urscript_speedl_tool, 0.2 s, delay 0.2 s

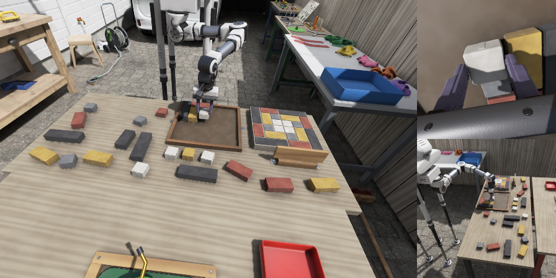R 12 534 787, -1 100 0, -100 -1 9, 49. Base. Camera 1405, 4 68 74, 100 -6 0

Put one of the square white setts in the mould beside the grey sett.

speedl(in_tool([-0.010, 0.010, 0.033, 0.00, 0.00, 0.00]), a=5)
rq_move(165)
set_base([0.000, 0.000, 0.00])
